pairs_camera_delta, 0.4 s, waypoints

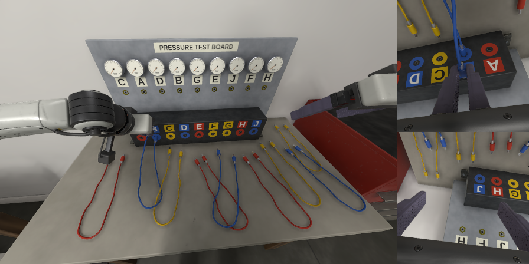R 342 -51 374, -4 14 99, -100 5 -5, 128. L -190 2 493, -1 15 99, -100 1 -1, 14. Base. Head -4 42. Camera 486, 0 -74 -67

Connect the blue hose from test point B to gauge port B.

R: position x=+0 y=+0 z=+0 rotation rx=+0.0 ry=-0.1 rz=+0.0 | L: position x=+101 y=-101 z=-10 rotation rx=+0.3 ry=-2.7 rz=-2.1 grip=-14 | base forward=+0 left=+0 turn_left=+0.0 | head pan=-0.1 tilt=+0.0
